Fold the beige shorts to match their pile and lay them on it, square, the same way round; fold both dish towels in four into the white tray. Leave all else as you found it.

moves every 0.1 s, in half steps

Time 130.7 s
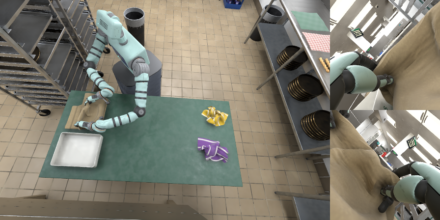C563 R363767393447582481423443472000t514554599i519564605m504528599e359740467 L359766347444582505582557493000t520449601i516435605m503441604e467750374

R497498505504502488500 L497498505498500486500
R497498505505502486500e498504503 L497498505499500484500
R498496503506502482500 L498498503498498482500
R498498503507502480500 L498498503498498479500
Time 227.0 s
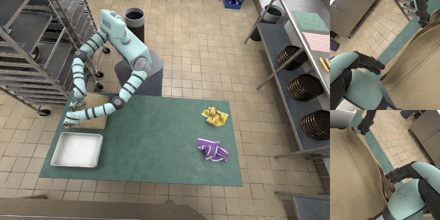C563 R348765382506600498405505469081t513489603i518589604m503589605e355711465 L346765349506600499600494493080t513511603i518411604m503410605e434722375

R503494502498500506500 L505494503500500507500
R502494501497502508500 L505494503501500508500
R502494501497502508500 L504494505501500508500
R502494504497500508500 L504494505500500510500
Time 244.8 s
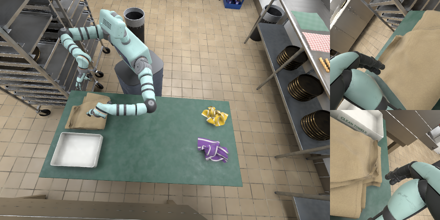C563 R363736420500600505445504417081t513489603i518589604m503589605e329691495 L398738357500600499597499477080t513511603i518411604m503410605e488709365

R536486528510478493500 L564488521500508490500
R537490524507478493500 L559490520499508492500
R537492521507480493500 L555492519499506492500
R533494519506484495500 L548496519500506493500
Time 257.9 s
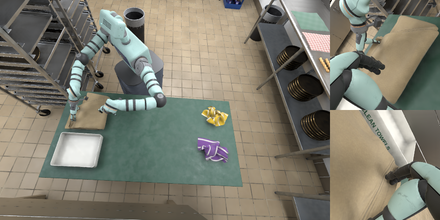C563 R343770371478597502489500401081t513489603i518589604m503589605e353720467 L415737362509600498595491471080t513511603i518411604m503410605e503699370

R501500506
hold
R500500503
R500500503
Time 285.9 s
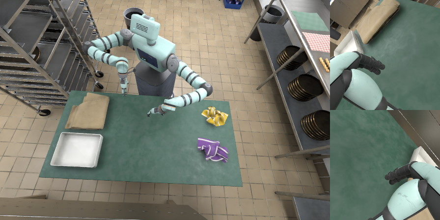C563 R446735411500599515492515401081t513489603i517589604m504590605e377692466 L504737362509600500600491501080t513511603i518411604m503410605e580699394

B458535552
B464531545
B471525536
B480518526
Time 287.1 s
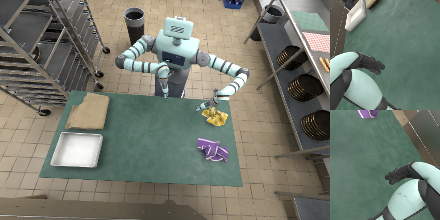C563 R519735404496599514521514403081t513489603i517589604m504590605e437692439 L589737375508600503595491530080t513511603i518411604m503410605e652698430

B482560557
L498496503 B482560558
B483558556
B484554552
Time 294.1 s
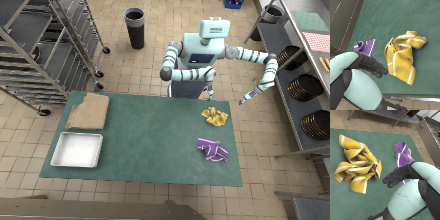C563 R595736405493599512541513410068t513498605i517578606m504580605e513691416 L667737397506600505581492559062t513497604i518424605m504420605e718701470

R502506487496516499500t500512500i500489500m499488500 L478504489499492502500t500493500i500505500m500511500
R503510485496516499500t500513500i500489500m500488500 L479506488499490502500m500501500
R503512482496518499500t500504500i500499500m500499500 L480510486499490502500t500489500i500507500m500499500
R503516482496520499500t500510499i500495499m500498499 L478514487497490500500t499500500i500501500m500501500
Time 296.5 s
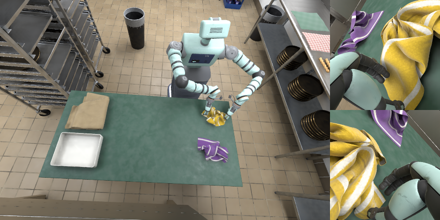C563 R603776388500600500463500407034t513516605i518562605m503562606e541708414 L647776380501600500553499585043t513488604i518433605m504433605e708729454

hold
R498496503500500500500
hold
hold
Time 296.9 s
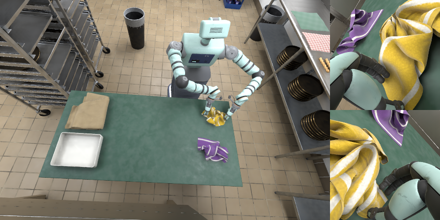C563 R604777388500600500463500407034t513516605i518562605m503562606e542709414 L647777380500600500553499585043t513488604i518433605m504433605e708729454

hold
hold
R499498502
R500498500
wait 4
L499498502
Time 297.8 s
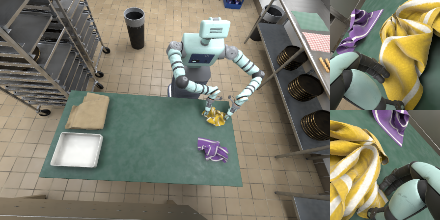C563 R604777388500600500463500407034t513516605i518562605m503562606e542709414 L647777380500600500553499585043t513488604i518433605m504433605e708729454

R498500503 L499500502
R498502503 L499500502
R499504502 L499500502
R499504502 L497500500
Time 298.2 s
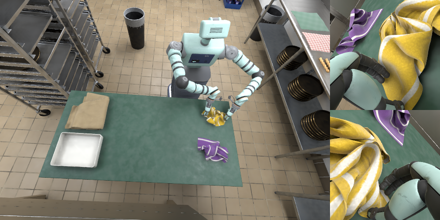C563 R604778388500600500463500407034t513516605i518562605m503562606e542709415 L647778380500600500553500585043t513488604i518433605m504433605e708730454

R498502503 L496502502
R498502503 L498502503
R499502502
R499502502 L499500502
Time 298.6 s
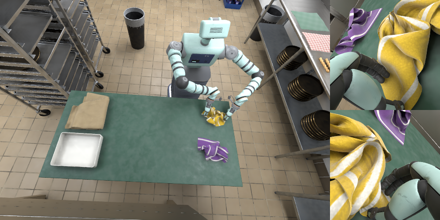C563 R604779388500600500463500407033t513516605i518562605m503562605e542710415 L647779380500600500553500585043t513488604i518433605m504433605e708730455

Rm500501500 L499502502
R499502502 L499504502
L499504502
L499502502
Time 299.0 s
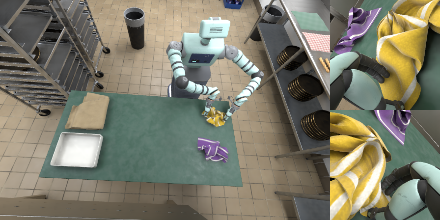C563 R604779388500600500463500407034t512516605i518562605m503562605e542710415 L647779380500600500553500585043t513489604i518433605m504433605e708731455

hold
hold
hold
hold
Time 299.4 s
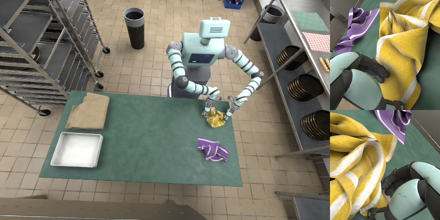C563 R604779388500600500463500407034t512516605i518562605m503562605e542710415 L647779380500600500553500585043t513489604i518433605m504433605e708731455

hold
Rt501499499
hold
Rt501500499i500501500 Lt500499500i500501500
R497502500t500504500i500497500m500496500 L498502499t500495500i500505500m500504500
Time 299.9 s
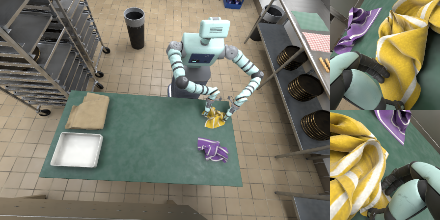C563 R604779388500600500463500407034t513516604i518562605m503562605e542711415 L647779380500600500553500585043t513489604i518433605m504433605e708731455

R497502498t500504501 L497502498500500500500
R495502497i500497501 L497502498i500505500m500504500
R495502497t500503501i500497501m500496501 L495502497t500496500i500505500m500504500
R496502495497500500500t500505500i500496500m500496500 L495502497t500496500i500505500m500504500
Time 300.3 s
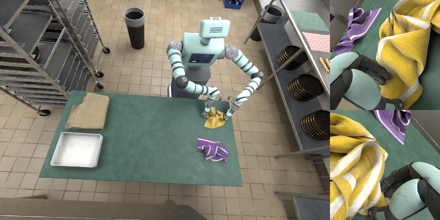C563 R603779387500600499463500407027t513518605i518558606m503557605e542711415 L646779379500600500553500585034t512485604i517439605m504438605e707731454

R495502494496500502500t500505500i500495500m500495500 L496502495497500500500t500496500i500505500m500504500
R495502494496500502500t500506500i500494500m500495500 L496502495t500495500i500505500m500504500
R496502495493500503500t500506500m500495500 L495502497497500500500i500505500m500504501
R496502495493502503500t500506500i500494500m500495500 L495500497496500502500t500495500i500505500m500504501
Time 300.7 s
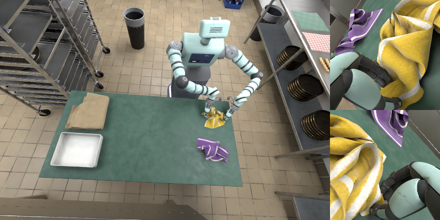C563 R603779386499600497463496407018t512522605i518553606m503552605e542710415 L646779378500600499553501585027t512483605i517444605m504443605e706732453

R495502494493500503500t500506500i500494500m500495500 L495500494t501495500i500505500m500504500
Rt501506500i500494500m500495500 L495502494496500502500t501495500i500505500m500505500
Rt501506500i500494500m500495500 L495502497496500502500t500495500i500505500m500505500
R497502500t501506500i500494500m500495500 L495502497496500502500t500495500i500505500m500505500
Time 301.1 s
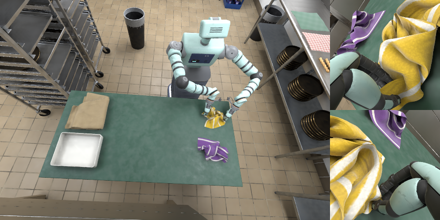C563 R603779385498600494463494407006t512529605i518547606m503547605e542710415 L645779377498600496553504585017t512479605i517449605m504448605e706733453

Rt500506500i500493499m500495500 L495502497495500504500t500495500i500505500m500505500
Rt500506500i499493498m500495500 Lt501494500i500505500m500505500
Rt500507500m500494500 Lt501494500i500506500m500505500
Rt501507498i499494498m500498499 L500502500t501494500i500506500m500506500
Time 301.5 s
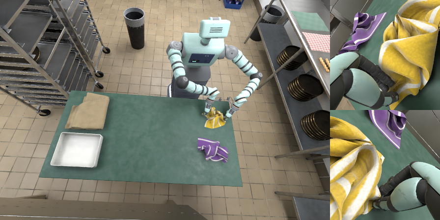C563 R603779385498600494463493407000t512532606i518544606m503542606e542710415 L644779376497600494553506585006t512473605i518455606m504453606e706733454

Rt501516494i498488495m501494497 Lt500494500i500506499m500506500
R497502500t502523490i498483492m501492495 Lt500494500i500506498m500506500
Rt503524489i498483492 Lt501493499m500506499
Rt503524490 Lt501493498m500503498
L499502502t502485495i499509497m500506497
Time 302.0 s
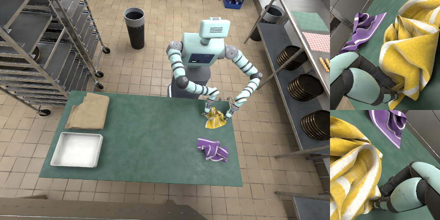C563 R603779385498600494463493407000t512532605i518543606m503542606e542710415 L644779376497600494553507585000t512471605i518458605m503458606e706733454

R499502502m501492496 Lt503478491i498513494m501508495
Lt503477491i498514494
hold
hold
hold
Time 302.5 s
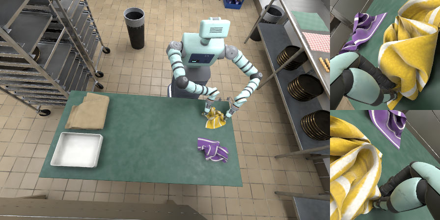C563 R603779385498600494463493407000t512532605i518543606m504542606e542710415 L644779376496600494553507585000t511470605i516459605m505458606e706733454

R497500500 L500500500
R492492501 L499492502
R484482501499498502500 L499482502
R476474503 L498474503
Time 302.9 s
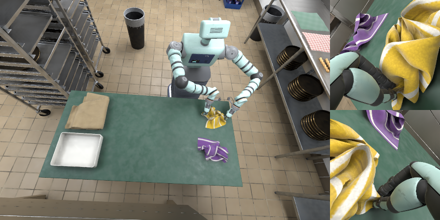C563 R600777384497600493464493407000t512532605i518543606m504542606e541709414 L644777376496600495552507585000t511470605i516459605m505459606e706732454

R472472505500498500500 L497470505
R470478504500496500500 L497476505
R467486501 L496484502
R463490501500498500500 L496490502
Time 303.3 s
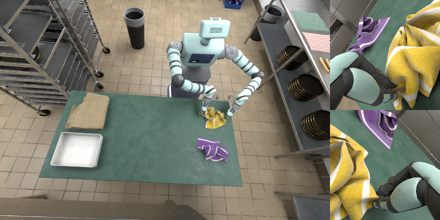C563 R594773385498600493466493406000t512532605i518543606m504542606e534705413 L644773376496600494553507585000t511470605i516459605m505459606e707730453

R458490500500496500500 L496490502
R454492502 L495490504
R453492504500498500500 L495490504
R452492502500496500500 L495492504
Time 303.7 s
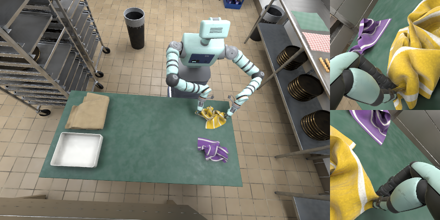C563 R584772385498600493469493405000t512532605i518543606m504542606e524703413 L643772376496600494553507585000t511470605i516459605m505459606e707729453

R448492500 L496492502
R447492499500498500500 L494492501
R446494501500496500500 L494492501
R444494499 L493494503
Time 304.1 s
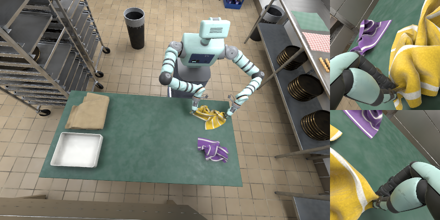C563 R573771384498600493471493404000t512532605i518543606m504542606e512702415 L642771376496600494553507585000t511470605i516459605m505459606e707729452

R444494499500498500500 L493494503
R446496501500498500500 L494494501
R447496499500498503500
R450496498500498503500 L494496501
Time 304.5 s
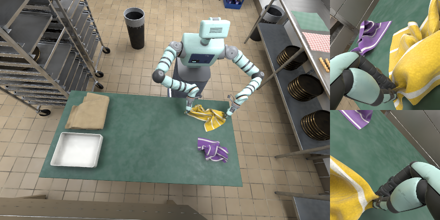C563 R562770384498600493473492404000t512532605i518543606m504542606e500701419 L642770376497600494553507585000t511470605i516459605m505459606e707729452

R451496500500496500500 L494496501
R454496499
R457496499 L497496500
R461498499500498500500 L496496499
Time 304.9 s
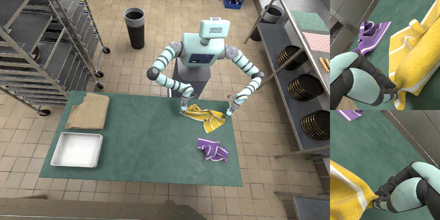C563 R552770383498600493475492404000t512532605i518543606m504542606e490701424 L641770376497600494553507585000t511470605i516459605m505459606e706729451

R468498500
R482498502
R493498503
hold
hold
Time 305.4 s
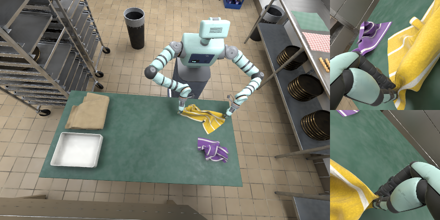C563 R548770383498600493476493403000t512532605i518543606m504542606e486701426 L641770376497600494553507585000t511470605i516459605m505459606e706729451

hold
Lt504478491
Lt503486495i501506498m499502498
Lt502502498i502489501m499489499
Lt502513499i501481500m498478501
Lt501516500i500480500m499480500
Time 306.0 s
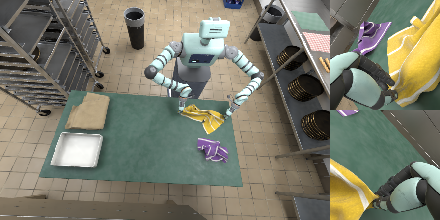C563 R548770383498600493476493403000t512532605i518543606m504542606e486701426 L641770376497600494553507585015t513474604i518448606m504445606e706729451

Li500484499
Lt500506501i500493500m500496499
Lt500502500
hold
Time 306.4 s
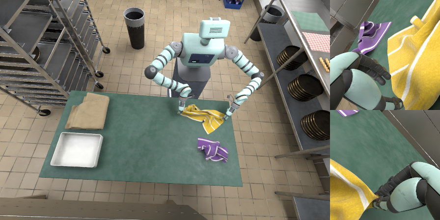C563 R548770383498600493476493403000t512532605i518543606m504542606e486701426 L641770376497600494553507585034t513484605i518437605m503437606e706729451

hold
hold
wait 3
L499494502
L499482502500502500500
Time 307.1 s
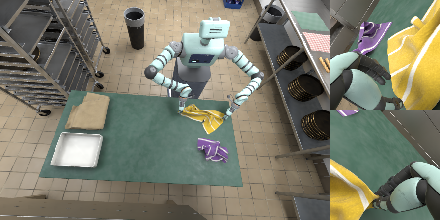C563 R548770383498600493476493403000t512532605i518543606m504542606e486701426 L641769376496600494553507585034t513484604i518437605m503437606e706729451

L500468500500504500500
L493458495501506498500
L488456489501508498500
L480468483501510498500
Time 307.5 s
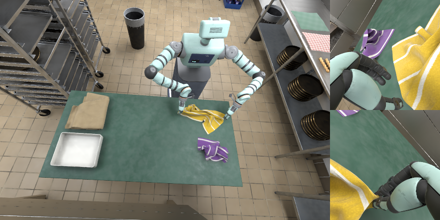C563 R548770383498600493476493403000t512532605i518543606m504542606e486701426 L639762374497600495556506582034t513484604i518437605m503437606e705725448

L475484477501514498500
L466494468502516497500
L457498460502518497500
L449496454501518498500
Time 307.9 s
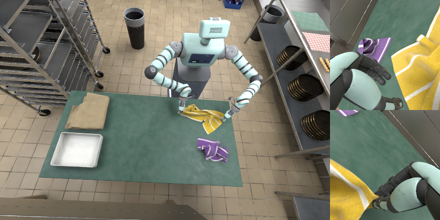C563 R548770383498600493475493403000t512532605i518543606m504542606e487701426 L632761367498600498566503575034t513484604i518437605m503437606e697726439

L443496452501518498500
L444496455502518497500
L449498458501518498500
L456504466500518500500
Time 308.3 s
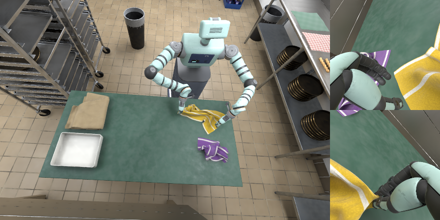C563 R548770383498600493475493403000t512532605i518543606m504542606e487701426 L619761355500600500577500564034t513484604i518437605m503437606e683726429

L461512472498518499500
L466520478498516499500
L471528482498514499500
L473528486499514502500
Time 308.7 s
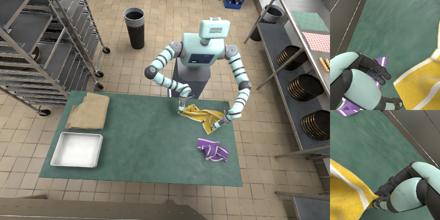C563 R548770383498600493475493403000t512532605i518543606m504542606e486701426 L612767350500600500585500553034t513484604i518437605m503437606e671728424

L480522490499512502500
L488512496
hold
hold
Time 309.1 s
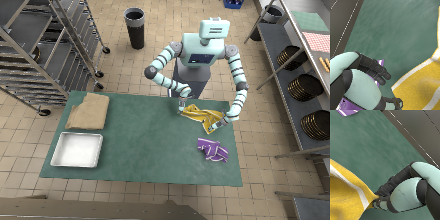C563 R548770383498600493476493403000t512532605i518543606m504542606e486701426 L610770349500600500587501550034t513484604i518437605m503437606e666729422

hold
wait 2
L503496502
hold
L503496502
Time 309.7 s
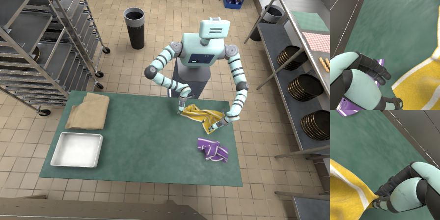C563 R548770383498600493475493403000t512532605i518543606m504542606e486701426 L610770349500600500587501550034t513484604i518437605m503437606e667729422

hold
hold
hold
L500502503
L499510502
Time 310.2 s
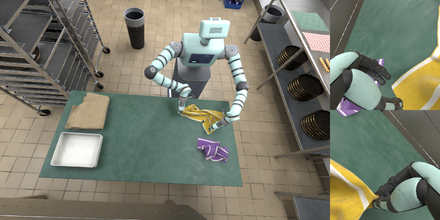C563 R548770383498600493476493403000t512532605i518543606m504542606e486701426 L610770349500600500586501550034t513484604i518437605m503437606e667729423

L497516500
L497518500
L497518500500500497500
L497518500
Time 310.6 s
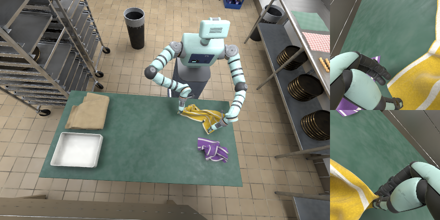C563 R548770383498600493476493403000t512532605i518543606m504542606e486701426 L610775348500600500587500550034t513484604i518437605m503437606e665731423

L499514502500500500500
L499510502
L499504502
L500500503
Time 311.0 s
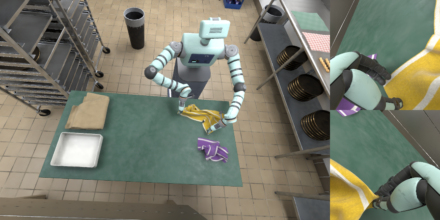C563 R548770383498600493476493403000t512532605i518543606m504542606e486701426 L609778348500600500587500550034t513484604i518437605m503437606e663732423

hold
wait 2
L500498503
L500500503
L499502504
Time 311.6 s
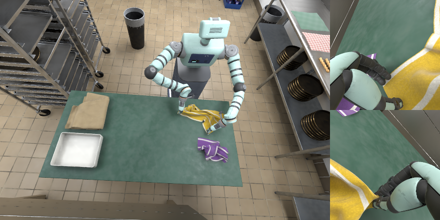C563 R548770383498600493476493403000t512532605i518543606m504542606e486701426 L609778348500600500587500550034t513484604i518437605m503437606e663733423

hold
L500500503
L500500503
L500500503
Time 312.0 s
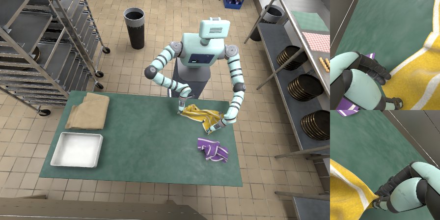C563 R548770383498600493476493403000t512532605i518543606m504542606e486701426 L609779348500600500587500550034t513484604i518437605m503437606e663733423

L502502504
L502502504
hold
L500502503
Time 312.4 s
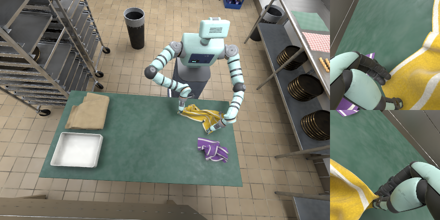C563 R548770383498600493476493403000t512532605i518543606m504542606e486701426 L609779348500600500586500550034t513484604i518438605m504438605e663733423

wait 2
L500502503t500494500i500505500m500505500
L499502502
L497502500500500500500i500505500m500505500
L496500499t500495500i500506500m500505500
